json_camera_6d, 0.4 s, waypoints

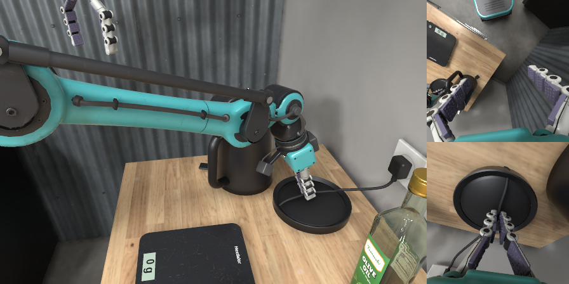R 223 115 709, 38 73 57, -26 -51 82, 5. L -262 -205 658, 3 84 54, -79 -31 53, 116. Camera 531, -3 -84 -54
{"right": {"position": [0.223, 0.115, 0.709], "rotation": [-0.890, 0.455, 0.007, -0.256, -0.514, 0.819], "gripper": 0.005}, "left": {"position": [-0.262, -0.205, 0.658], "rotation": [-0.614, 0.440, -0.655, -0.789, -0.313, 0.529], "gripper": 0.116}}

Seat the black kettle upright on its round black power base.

{"right": {"position": [0.222, 0.114, 0.712], "rotation": [-0.888, 0.460, -0.010, -0.276, -0.515, 0.811], "gripper": 0.000}, "left": {"position": [-0.262, -0.205, 0.659], "rotation": [-0.614, 0.440, -0.655, -0.789, -0.313, 0.529], "gripper": 0.116}}
